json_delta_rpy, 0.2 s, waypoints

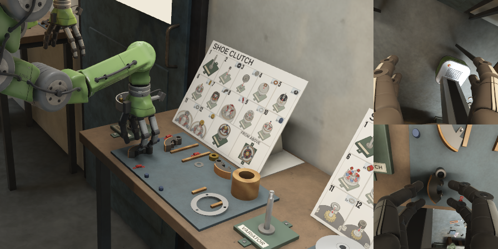R 428 -106 51, 0 0 -100, 14 -99 0, 42, tips 18 -29 146, 18 30 146, -18 29 146, -18 -28 146. L 441 438 168, 0 0 -100, 34 -94 0, 126, tips 18 74 147, 18 -74 147, -18 -74 147, -18 74 147. Base. Camera -272 -1279 762, 54 73 -43, 82 -57 5

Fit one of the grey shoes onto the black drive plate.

{"right": {"position": {"x": -0.3, "y": 0.1, "z": -9.5}, "rotation": {"roll": 0.0, "pitch": 0.2, "yaw": -0.5}, "grip": 0.31, "thumb": {"thumb_x": 0.0, "thumb_y": 2.0, "thumb_z": 0.0}, "index": {"index_x": 0.0, "index_y": -2.0, "index_z": 0.0}, "middle": {"middle_x": 0.0, "middle_y": -2.0, "middle_z": 0.0}, "ring": {"ring_x": 0.0, "ring_y": 2.0, "ring_z": 0.0}}, "left": {"position": {"x": 0.0, "y": -0.2, "z": 0.1}}}
